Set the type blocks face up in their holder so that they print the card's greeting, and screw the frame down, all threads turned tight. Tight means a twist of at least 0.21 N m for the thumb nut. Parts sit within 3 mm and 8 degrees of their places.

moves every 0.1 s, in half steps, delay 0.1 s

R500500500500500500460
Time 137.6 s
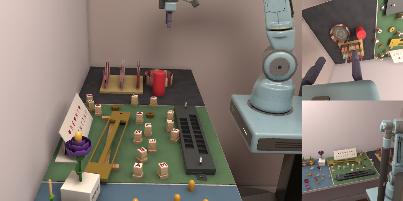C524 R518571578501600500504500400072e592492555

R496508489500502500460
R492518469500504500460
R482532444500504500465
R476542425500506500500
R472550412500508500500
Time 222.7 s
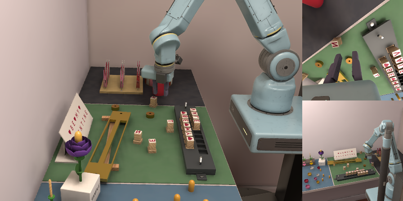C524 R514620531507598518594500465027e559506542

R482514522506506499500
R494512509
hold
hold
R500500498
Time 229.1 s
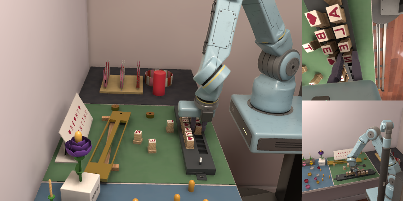C524 R543628485499597525600500504021e565510512

R483454508496508499500
R460464514490516500500
R431478524482526502500
R411492533478532502500
R398500539476536503500
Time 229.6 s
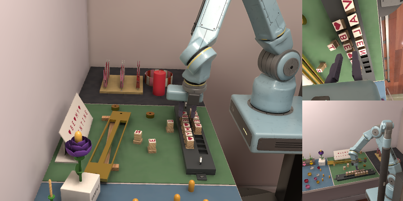C524 R532619489501599515599500488025e566506522

R396500540476536505500
R398500539479534506500
R398500539479534508500
R396502540478536511500
R394500540478536513500
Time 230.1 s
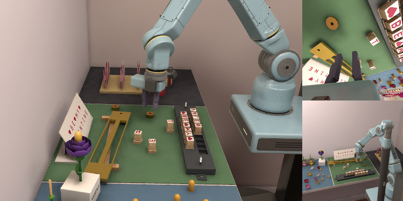C524 R503619500497600493590500456025e555510536

R395500538480536514500
R394500540481536516500
R394502540481536516500
R392500541483536518500
R394500538486536519500
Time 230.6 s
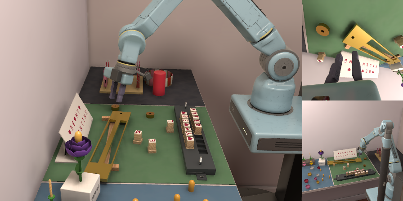C524 R474619511478595479569500428025e545518547

R397500537486536519500
R401502537486534519500
R407504535488534521500
R431508524493526516500
R458514513498512509500
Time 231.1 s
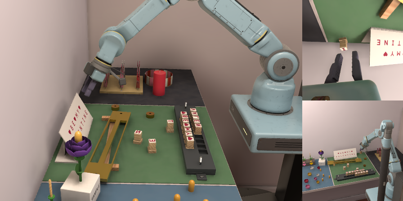C524 R447620522455587479542500409025e536528550

R479514506499504504500
R494510501
hold
hold
hold
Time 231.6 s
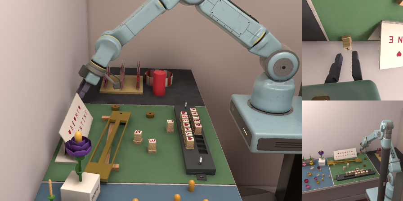C524 R443623523452585479539500408025e533532550

R498514498
R497528496
R497530496
R500524498
R498524502
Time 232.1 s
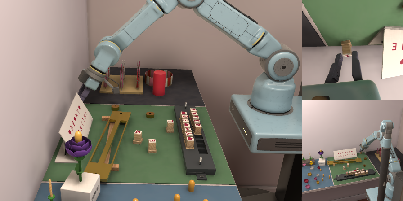C524 R442628522452585480539500408025e531535549

R499522504500498500486
R498512502
R500504500
hold
hold
